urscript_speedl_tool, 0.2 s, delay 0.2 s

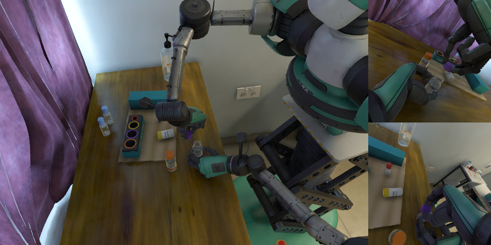R -23 630 567, -2 100 1, 49 0 87, 19, tips 15 27 124, 25 62 126, 5 60 125, -10 43 56, -22 42 51. L 5 709 545, -39 42 82, 90 -1 43, 27, tips 16 -23 124, 23 -65 125, 6 -65 125, -10 -42 56, -22 -42 51. Base. Camera 1508, -4 72 70, 100 6 0

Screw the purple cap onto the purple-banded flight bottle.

speedl(in_tool([-0.014, -0.005, 0.036, 0.00, 0.03, -0.18]), a=5) # right
rq_move(243) # right
set_thumb([-0.008, -0.016, 0.005]) # right
set_index([0.001, 0.009, 0.000]) # right
set_middle([0.004, 0.009, 0.005]) # right
set_ring([0.000, 0.000, 0.000]) # right
set_little([0.000, 0.000, 0.000]) # right
speedl(in_tool([0.000, 0.000, 0.000, 0.00, 0.00, 0.00]), a=5) # left
rq_move(223) # left
set_thumb([0.000, 0.000, 0.000]) # left
set_index([0.000, 0.000, 0.000]) # left
set_middle([0.000, 0.000, 0.000]) # left
set_ring([0.000, 0.000, 0.000]) # left
set_little([0.000, 0.000, 0.000]) # left
set_base([0.000, 0.000, 0.00])
